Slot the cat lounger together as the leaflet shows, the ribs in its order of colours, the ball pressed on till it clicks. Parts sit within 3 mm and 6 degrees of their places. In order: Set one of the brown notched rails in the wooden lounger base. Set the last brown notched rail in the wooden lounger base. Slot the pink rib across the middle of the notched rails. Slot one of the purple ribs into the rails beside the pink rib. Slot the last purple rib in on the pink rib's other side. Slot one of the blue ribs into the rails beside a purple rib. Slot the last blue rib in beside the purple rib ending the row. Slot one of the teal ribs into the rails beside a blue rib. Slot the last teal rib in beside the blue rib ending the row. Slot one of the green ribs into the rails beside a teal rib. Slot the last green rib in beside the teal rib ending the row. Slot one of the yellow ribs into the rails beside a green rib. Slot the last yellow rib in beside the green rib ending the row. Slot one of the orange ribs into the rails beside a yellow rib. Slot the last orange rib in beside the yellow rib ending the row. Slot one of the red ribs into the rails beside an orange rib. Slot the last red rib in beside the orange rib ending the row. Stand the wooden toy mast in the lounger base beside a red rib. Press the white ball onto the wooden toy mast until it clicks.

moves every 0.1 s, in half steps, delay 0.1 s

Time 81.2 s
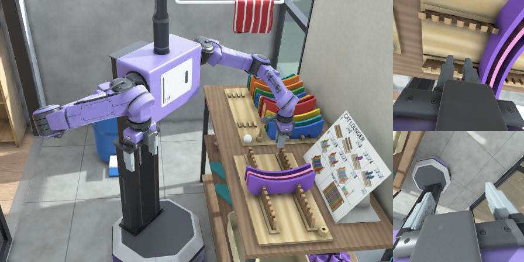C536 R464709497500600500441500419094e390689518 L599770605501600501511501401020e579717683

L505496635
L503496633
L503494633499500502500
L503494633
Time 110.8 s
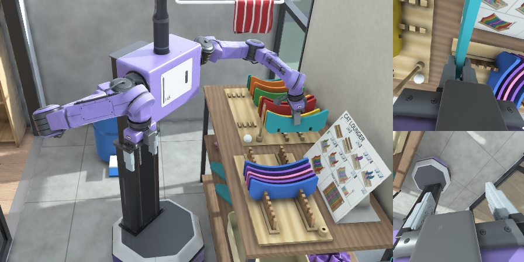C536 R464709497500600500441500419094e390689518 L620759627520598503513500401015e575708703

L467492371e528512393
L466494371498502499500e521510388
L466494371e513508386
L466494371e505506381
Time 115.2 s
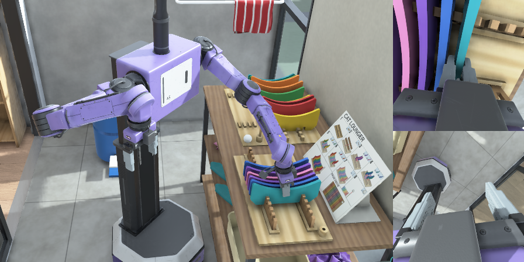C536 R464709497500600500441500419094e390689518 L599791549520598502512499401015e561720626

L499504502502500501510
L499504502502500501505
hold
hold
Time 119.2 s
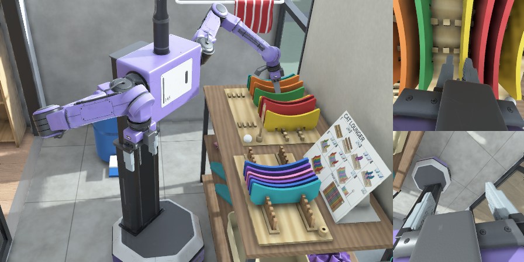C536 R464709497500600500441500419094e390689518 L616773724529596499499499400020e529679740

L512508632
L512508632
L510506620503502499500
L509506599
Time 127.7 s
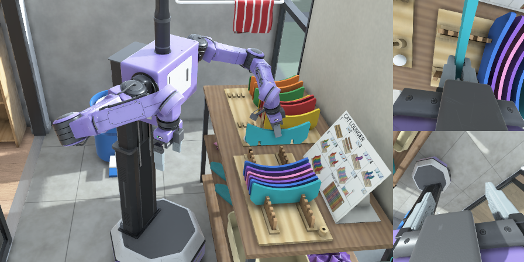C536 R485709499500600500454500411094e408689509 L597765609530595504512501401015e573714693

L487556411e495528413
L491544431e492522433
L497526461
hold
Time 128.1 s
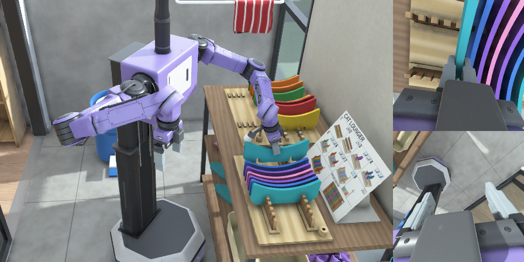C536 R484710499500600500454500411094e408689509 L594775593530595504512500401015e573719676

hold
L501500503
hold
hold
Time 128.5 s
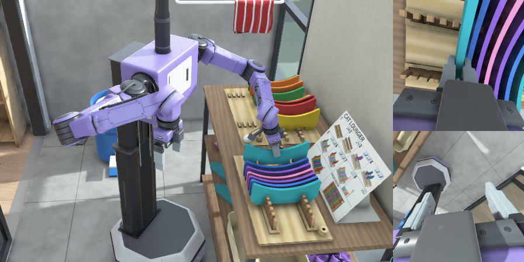C536 R485709500500600500454500411094e408689509 L595776592530595503512500401015e572720674

L499508502
L501518503
L501528504
L501532503
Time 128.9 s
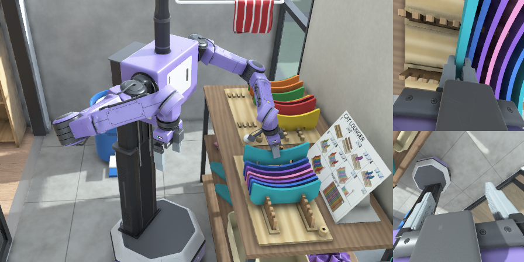C536 R484709499500600500454500411094e408689509 L595778593530595503512500401015e572721674

L499534504e493518502
L501532504e493518502
L501528503
L502522501
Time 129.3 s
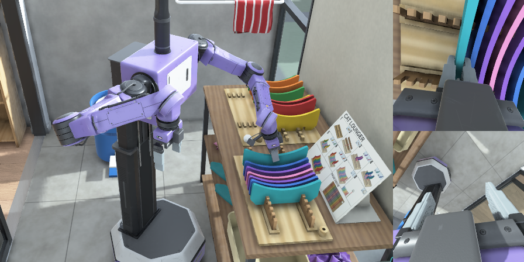C536 R484709499500600500454500411094e408689509 L595783593530595503512499401015e571723675

L501514496
L501508496
L501506498
L499506502
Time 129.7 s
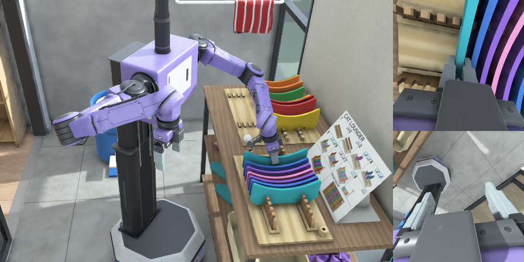C536 R484709500500600500454500411094e408689509 L595785593530595504512500401015e571724674

L501506504
L502506505500500500500
L503510503
L502514501
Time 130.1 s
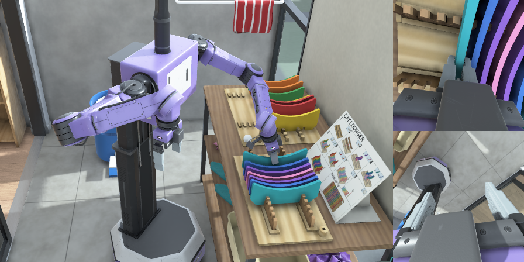C536 R484709499500600500454500411094e408689509 L594786593531595503512499401015e571724674

L504522501
L506528502
L508534503
L506532502e492516499
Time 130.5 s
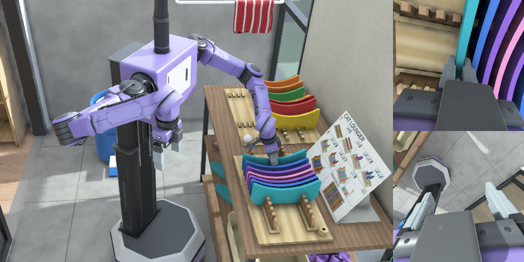C536 R484709500501600500454500411094e408689509 L594789593531595503512500401015e570725674

hold
L501504503
hold
hold
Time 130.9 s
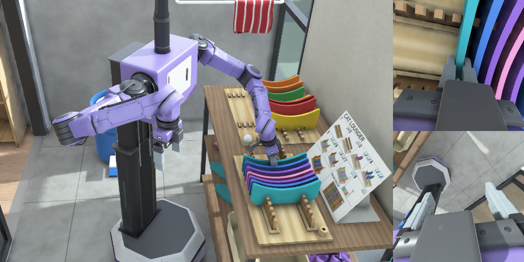C536 R484709499500600500454500411094e408689509 L595791593531595503512500401015e569727673

hold
hold
L502504501500500500510
L502504501500500500505
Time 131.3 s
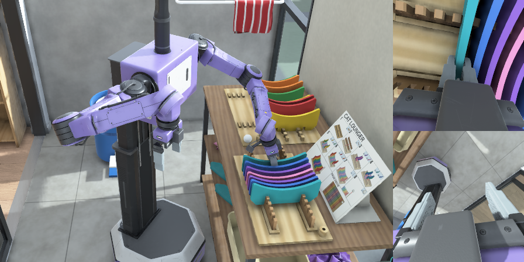C536 R484709499500600500454500411094e408689509 L595791593531595503512500401020e569727673

L500496500
L500472500
L499442502
L501408503e516466508
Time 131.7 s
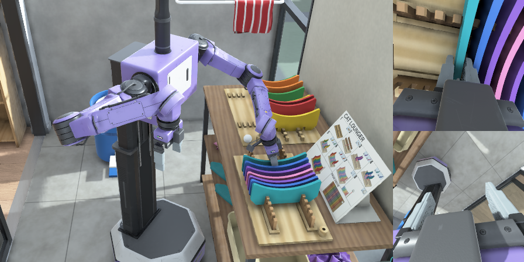C536 R485709499500600500454500411094e408689509 L595789593530595503512500401020e570726674

L502390511e518458515
L506400543e516460544
L511426581e511466576
L515460612501500503500e500476606
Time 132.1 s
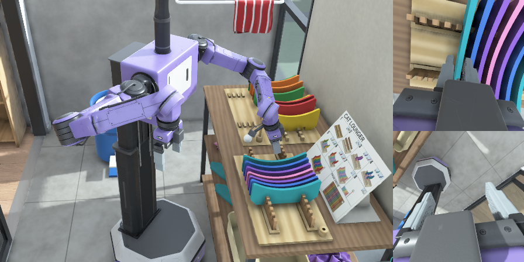C536 R484710499500600500454500411094e408689509 L595771597531595503512499401020e573719677

L516480627e489482619
L517492631501500504500e477484623
L516498633e467482622
L515498631e459472619
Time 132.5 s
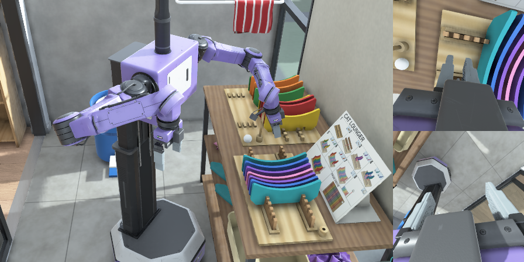C536 R485709500500600500454500411094e408689509 L598767619529596503511499401020e571716698

L514498633501500503500e451468614
L514496633e441466611
L512496634
L510498633501498503500
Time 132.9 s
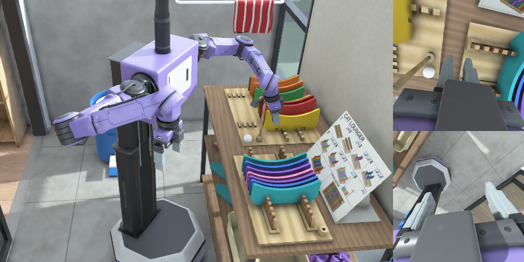C536 R484709499500600500454500411094e408689509 L601767643528596503511499401020e563710719

L510498631
L508496631501500504500
L507496630
L504498631
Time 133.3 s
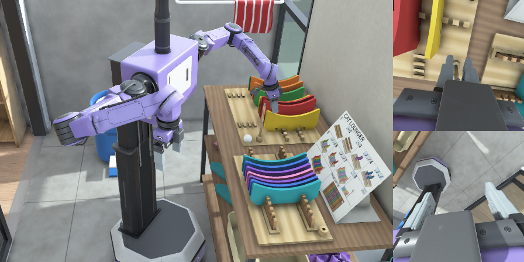C536 R484709499500600500454500411094e408689509 L603766667527596503511500401020e549701736

L502498630
L500500632501498503500
L500502632e424450528
L498504631501500503500
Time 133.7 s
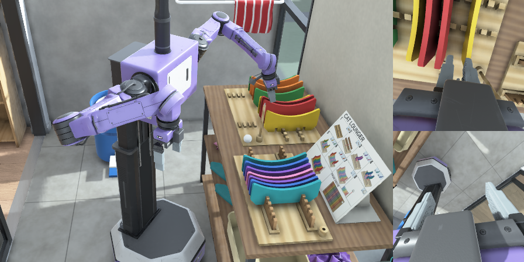C536 R484709500500600500454500411094e408689509 L603766691526597503512500401020e534691746

L498504631499500502500
L496504630499500502500
L493506631499500502500
L491508631501500503500
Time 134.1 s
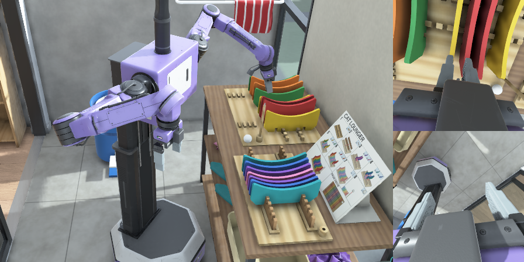C536 R484709500500600500454500411094e408689509 L602767715524597502512500401020e521683749

L489510630501500503500
L488510629
L488510629499500502500
L488508629499500502500
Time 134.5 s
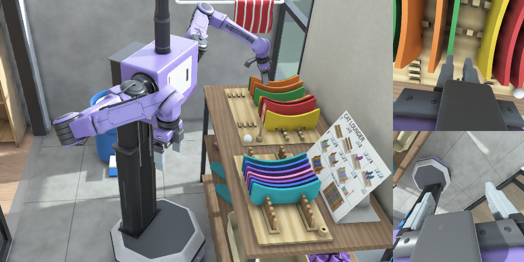C536 R485709500500600500454500411094e408689509 L601769739523597503512500401020e513681750

L487508631
L485510631501500503500
L485512624
L488518600501500503500
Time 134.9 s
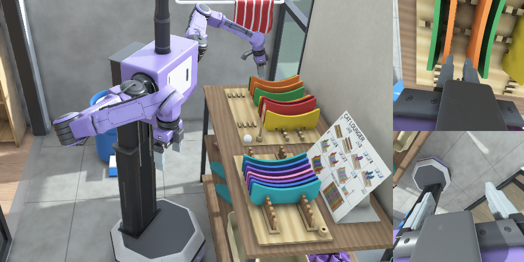C536 R484709500500600500454500411094e408689509 L598770762522598502512499401020e510683751

L491522571
L495518537
hold
hold
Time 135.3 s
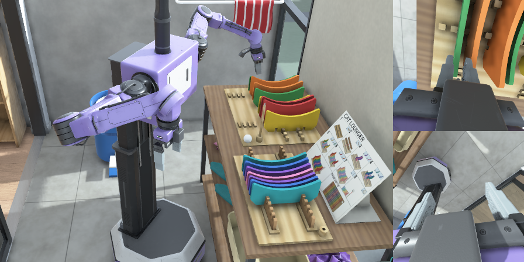C536 R485709500500600500454500411094e408689509 L597774774521598502512500401020e512686751

hold
hold
L516512502
L535526504
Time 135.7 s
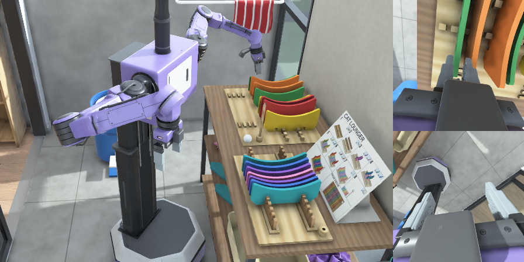C536 R484709499500600500454500411094e408689509 L597774774521598502512500401020e512686751

L557544506
L569552508
L576558508
L576558508
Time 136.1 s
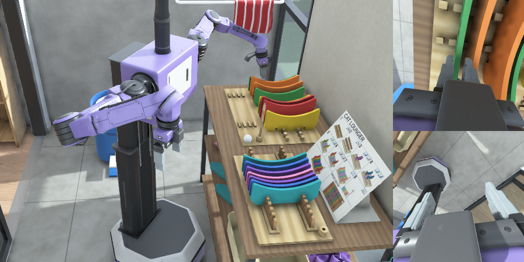C536 R484709500500600500454500411094e408689509 L607782776521598502512499401020e522691750

L566554507
L551546506
L537540505
L526532505
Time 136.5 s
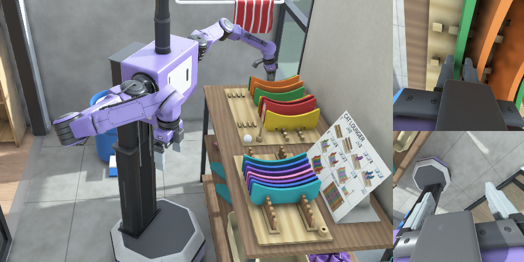C536 R485709500500600500454500411094e408689509 L618791777521598502512499401020e538698743

L514522503
hold
hold
hold
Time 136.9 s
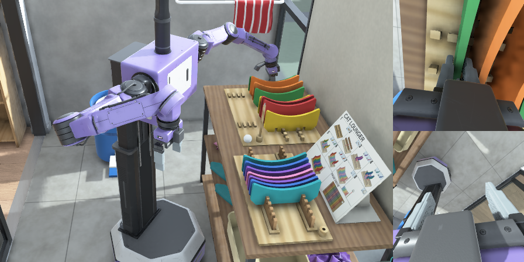C536 R485709500500600500454500411094e408689509 L621795777521598502512500401020e544702739

hold
L500500500500500500486
hold
hold
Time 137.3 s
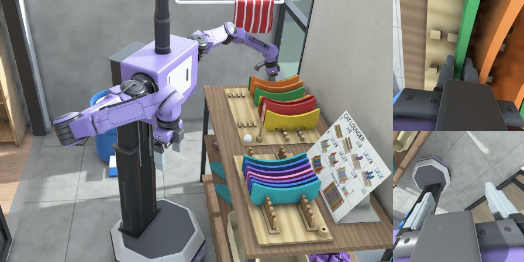C536 R484709500500600500454500411094e408689509 L621795777521598502512500401015e544702740

L500500500
L500494500
L500472500
L500442500
L500406500
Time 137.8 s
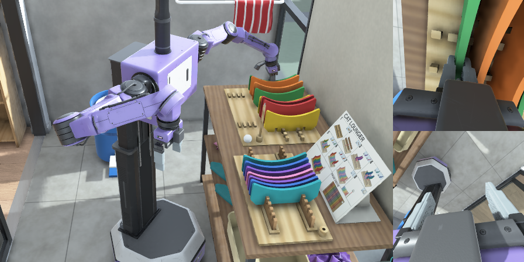C536 R485709500500600500454500411094e408689509 L621792777521598502512500401015e543701740

L498382499
L498370499
L499370496
L498378476e461480514
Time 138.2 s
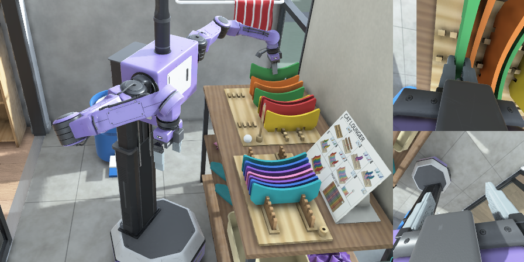C536 R484709500500600500454500411094e408689509 L620771777521598502512500401015e534696745

L493394449e459478515
L486422414
L483450388
L482468372499500502500
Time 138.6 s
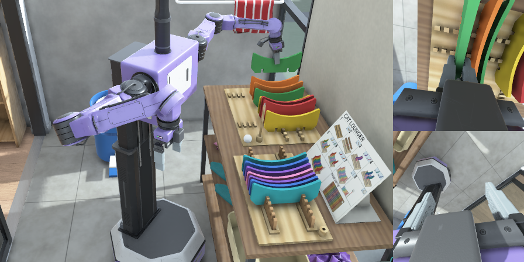C536 R485709500500600500454500411094e408689509 L619753767521598503512501401015e526693748

L481476368
L480478367
L480478367
L480478367
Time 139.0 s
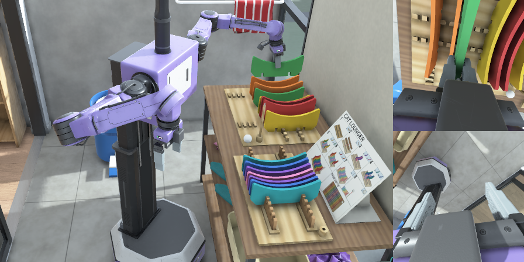C536 R485709500500600500454500411094e408689509 L616748744521598504512501401015e521691750

L480476367
L480476367
L480478367
L480478367
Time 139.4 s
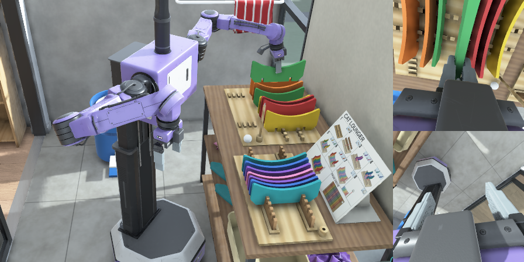C536 R484709500500600500454500411094e408689509 L612744720521598503512501401015e522690750

L480478367
L479476369
L479476369
L481476370
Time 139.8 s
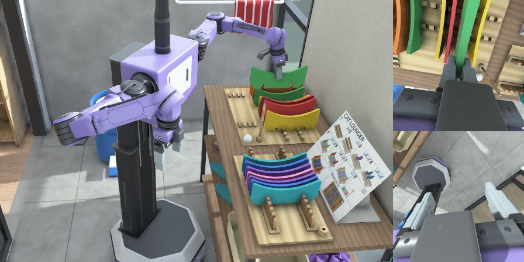C536 R484709500500600500454500411094e408689509 L608739697521598503512501401015e530691747

L481476370
L481482370
L481486370
L481500370
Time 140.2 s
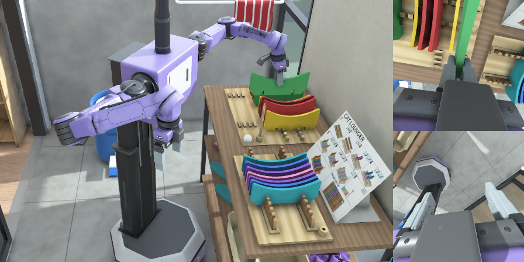C536 R485709500500600500454500411094e408689509 L605736673520598503512500401015e544694740

L480510372e579526427
L479526374e575532423
L480540378
L482556383
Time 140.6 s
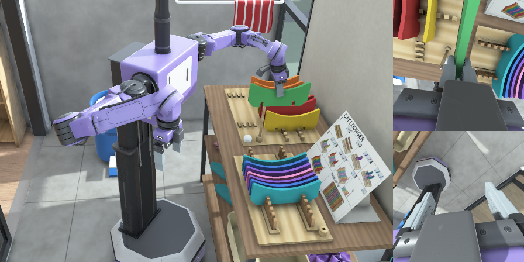C536 R484709499500600500454500411094e408689509 L601738650520598503512501401015e559698727

L482568390
L483576394e540540417
L484580397e534548412
L484580397e527548412
